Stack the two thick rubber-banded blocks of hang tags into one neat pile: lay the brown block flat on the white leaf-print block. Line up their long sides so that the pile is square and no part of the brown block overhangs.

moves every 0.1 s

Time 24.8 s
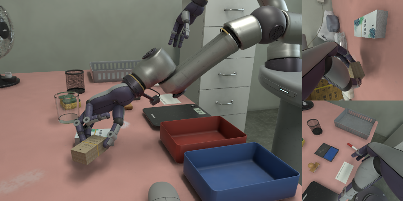C520 R527530522476588459468532589106t516488636i528615637m506616638r482616634 L466578395480567428594493468040t517478637i525423638m505420638r489473574

L503491511502517495500
L503493513502517497500
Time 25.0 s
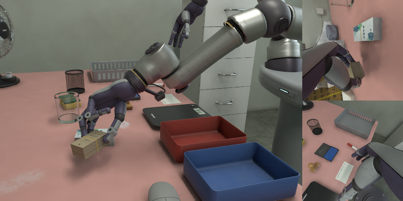C520 R527530522476588459468532589106t516488636i528615637m506616638r482616634 L466576398473569433587489452040t517478637i525423638m506420638r489473572

L503494515502518498500
L504495516502518498500
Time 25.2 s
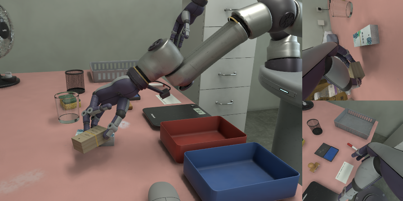C520 R527530522476588459468532589106t516488636i528615637m505616638r482616634 L466574402465570438579488441040t517478637i525423638m505420638r489473571

L504496516502518499500
L504498517502518500500
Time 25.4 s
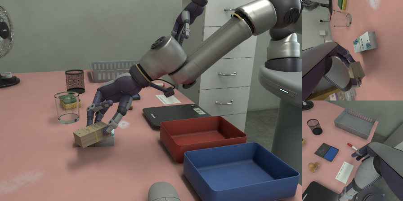C520 R527530522476588459468532589106t516488636i528615637m505616638r482616634 L467573406457571444570488430040t517478637i525423638m505420638r489473571

L504500518502518502500
L504500518501518504500
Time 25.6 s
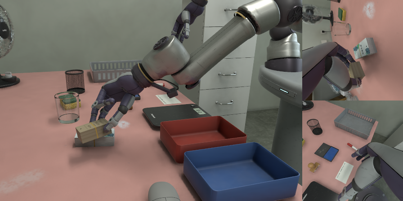C520 R527530522476588459468532589106t516488636i528615637m505616638r482616634 L467573410449571452560490421040t517478637i525423638m505420638r489473571

L504501519501517505500
L504502519502517505500
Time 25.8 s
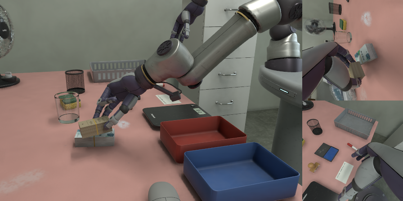C520 R527530522476588459468532589106t516488636i528615637m506616638r482616634 L468573415440570460549493413040t517478637i525423638m506420638r489473571

L504504518502516506500
L503505517502513506500
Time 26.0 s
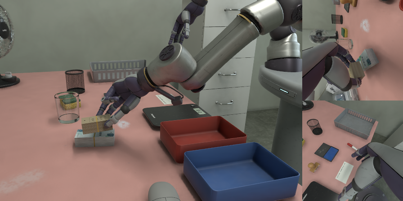C520 R527530522476588459468532589106t516488636i528615637m506616638r482616634 L468574418435568467541495409040t517478637i525423638m505420638r489473571

L502505516501510505500
L502507515501507503500
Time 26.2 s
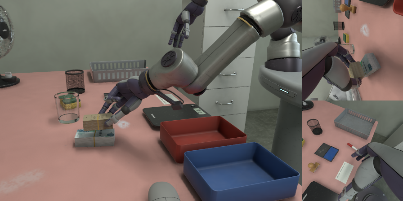C520 R527530522476588459468532589106t516488636i528615637m506616638r482616634 L469575423428565475531498405040t517478637i525423638m505420638r489473571

L502506512501505501500
L501503506
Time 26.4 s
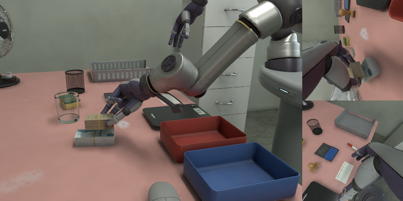C520 R527530522476588459468532589106t516488636i528615637m506616638r482616634 L469576426426564479527499404040t517478637i525423638m505420638r489473571

hold
L500500500501500500500
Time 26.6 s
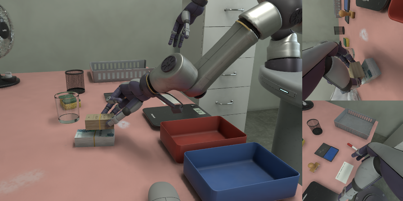C520 R527530522476588459468532589106t516488636i528615637m505616638r482616634 L469576426426564479527499404040t517478637i525423638m506420638r489473571

hold
hold
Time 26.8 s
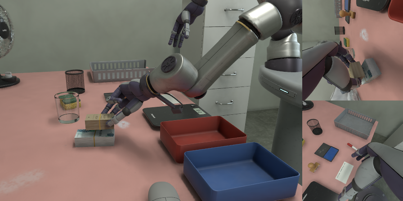C520 R527530522476588459468532589106t516488636i528615637m506616638r482616634 L469576426426565480527500404040t517478637i525423638m506420638r489473571

L496502499
L493504499499500501500
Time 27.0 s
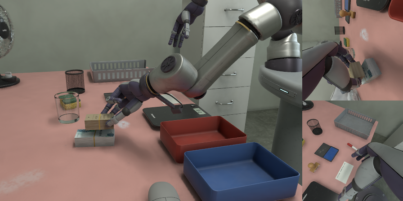C520 R527530522476588459468532589106t516488636i528615637m506616638r482616634 L469577426426565480527500404040t517478637i525423638m506420638r489473571

L492506499
L493507499499500501500
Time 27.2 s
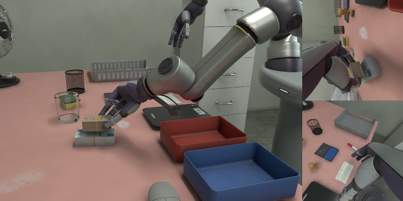C520 R527530522476588459468532589106t516488636i528615637m506616638r482616634 L467578426426564479527500404040t517478637i525423638m506420638r489473571

L495506499
L497505500
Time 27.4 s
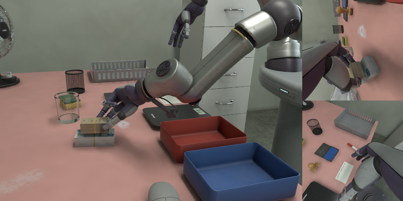C520 R527530522476588459468532589106t516488636i528615637m506616638r482616634 L466579426426563479527499404040t517478637i525423638m506420638r489473571

L498504499
L499503499
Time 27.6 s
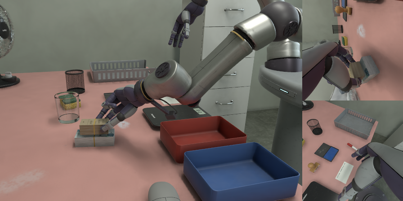C520 R527530522476588459468532589106t516488636i528615637m506616638r482616634 L465580426426563479527499404040t517478637i525423638m506420638r489473571

L500502500
Lt499482497r500499499
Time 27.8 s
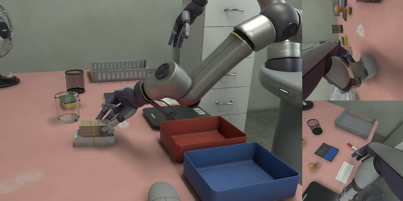C520 R527530522476588459468532589106t516488636i528615637m506616638r482616634 L465581426425563479527499404040t517478637i525423638m505420638r489473571

L501501500
hold
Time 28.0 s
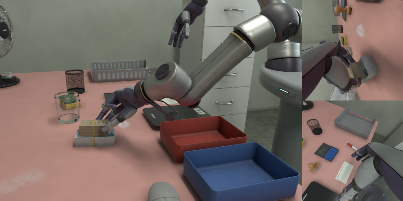C520 R527530522476588459468532589106t516488636i528615637m505616638r482616634 L465581426426563479527499404040t516478637i525423638m505420638r489472571

L500500500
hold
Lt501486497i500507498m500507498
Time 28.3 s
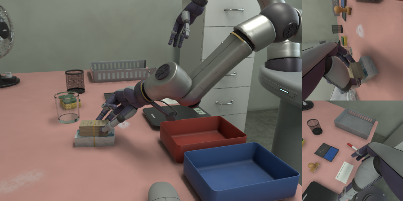C520 R527530522476588459468532589106t516488636i528615637m505616638r482616634 L465581426426563479527499404040t516478637i525423638m505420638r489472570

Lt500495499i500502499m500502499
Lt500501500i500499500m500499500
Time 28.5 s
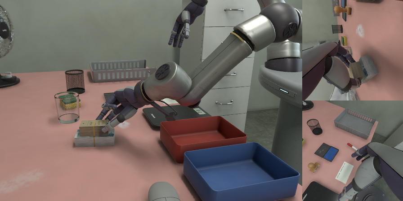C520 R527530522476588459468532589106t516488636i528615637m505616638r482616634 L465581426426563479527499404042t516479637i525422638m505420638r489472570

Lt500501500i500499500m500499500
Lt500502500i500498500m500498500
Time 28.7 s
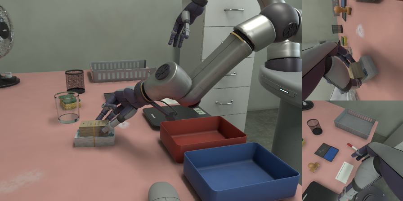C520 R527530522476588459468532589106t516488636i528615637m506616638r482616634 L465581426425563479527499404044t516480637i525421638m505419638r489472570

Lt500502500i500498500m500498500
Lt500505500i501493500m500495500r500500503
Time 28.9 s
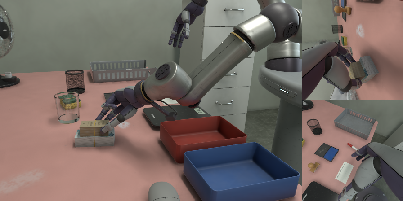C520 R527530522476588459468532589106t516488636i528615637m506616638r482616634 L465581426425563479527499404047t516481637i525420638m505417638r489472571

Lt500509500i501488500m500490500r500499509
Lt500507500m500492500r500499512
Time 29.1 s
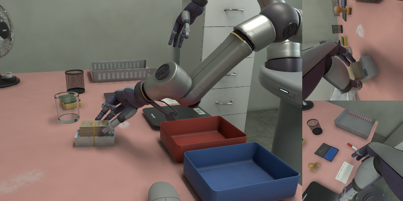C520 R527530522476588459468532589106t516488636i528615637m505616638r482616634 L465581426425563479527499404059t516487637i526411638m506411638r489472577

Lr500498511
Lr500498508
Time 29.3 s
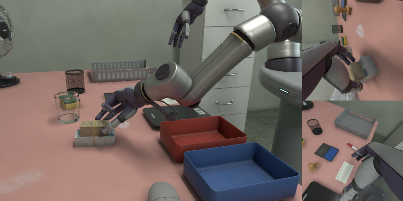C520 R527530522476588459468532589106t516488636i528615637m506616638r482616634 L465581426425563479527499404064t516489637i526408638m506409638r489470584

Lr500499505
L500499500r500499503
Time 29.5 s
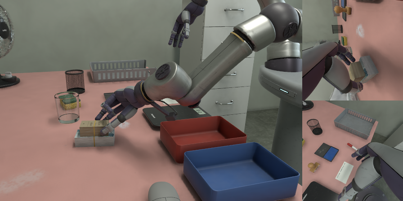C520 R527530522476588459468532589106t516488636i528615637m506616638r482616634 L465581426425563479527499404065t516489637i526408638m506408638r489470587

L503493501
L507486502
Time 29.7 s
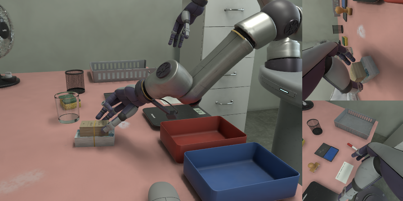C520 R527530522476588459468532589106t516488636i528615637m506616638r482616634 L466579426425563479527499404065t516489637i526408638m505408638r489469588

L513476504
L519470506
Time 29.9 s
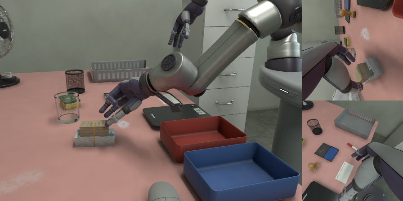C520 R527530522476588459468532589106t516488636i528615637m505616638r482616634 L470573427425563479527499404065t516489637i526408638m506408638r489469588

L526465508
L530465508
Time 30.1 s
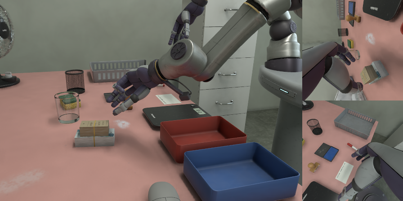C520 R527530522477588459468532589106t516488636i528615637m505616638r482616634 L476565429425563479527499404065t516489637i526408638m506408638r489469588

L527470508
L521479507
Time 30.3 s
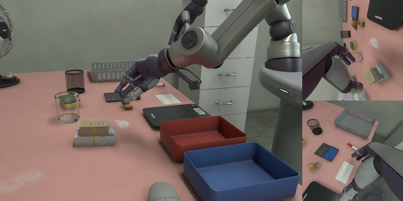C520 R527530522477588459468532589106t516488636i528615637m506616638r482616634 L481559430425563479527499404065t516489637i526408638m506408638r489469588

L513488504
hold
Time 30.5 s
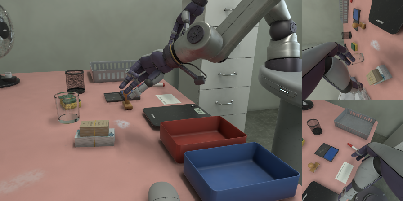C520 R527530522476588459468532589106t516488636i528615637m506616638r482616634 L484557431425563479527499404065t516489637i526408638m506408638r489469588

hold
hold
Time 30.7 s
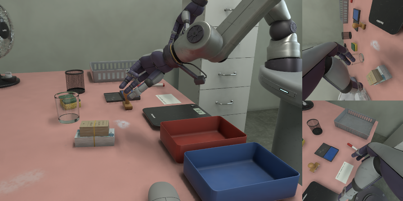C520 R527530522476588459468532589106t516488636i528615637m506616638r482616634 L483557431425563479527499404065t516489637i526408638m505408638r489469588

hold
hold
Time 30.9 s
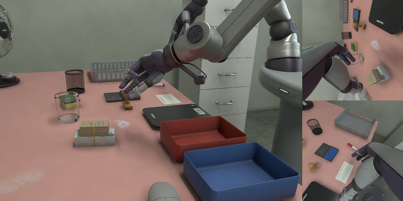C520 R527530522476588459468532589106t516488636i528615637m505616638r482616634 L483557431425563479527499404065t516489637i526408638m506408638r489469588

hold
hold
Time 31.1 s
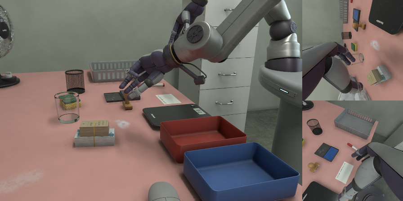C520 R527530522476588459468532589106t516488636i528615637m505616638r482616634 L483557431425563479527499404065t516489637i526408638m505408638r489469588

hold
hold
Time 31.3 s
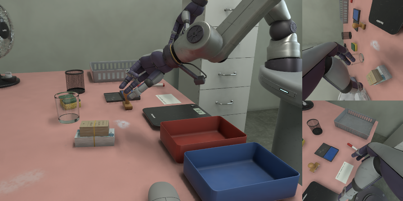C520 R527530522476588459468532589106t516488636i528615637m506616638r482616634 L483557431425563479527499404065t516489637i526408638m505408638r489469588

done
